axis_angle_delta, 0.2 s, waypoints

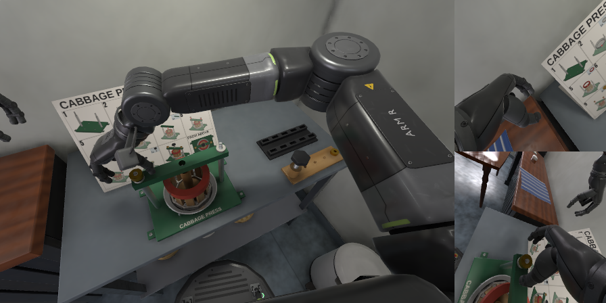R 350 179 200, 0 0 -100, 7 100 0, 80, tips 8 -4 123, 24 90 126, 6 90 125, -10 40 66, -22 39 60. L 489 449 258, 0 -1 -100, -100 -7 0, 45, tips 16 -17 125, 24 -77 126, 7 -77 126, -10 -40 66, -22 -39 59. Base. Head -9 49. Camera 89 -9 574, 61 -11 -78, -16 -99 1

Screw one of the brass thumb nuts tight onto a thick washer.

right position: -0.1 -1.8 0.0; rotation: -0.07 0.97 -0.23 0.1; gripper: 7.3; thumb: 0.7 0.7 0.2; index: 0.0 0.0 0.0; middle: 0.0 0.0 0.0; ring: 0.0 0.0 0.0; little: 0.0 0.0 0.0
left position: 0.0 0.1 -0.1; rotation: 0.51 0.86 0.08 0.1; thumb: 0.0 0.0 0.0; index: 0.0 0.0 0.0; middle: 0.0 0.0 0.0; ring: 0.0 0.0 0.0; little: 0.0 0.0 0.0
base: 0.0 0.0 0.0
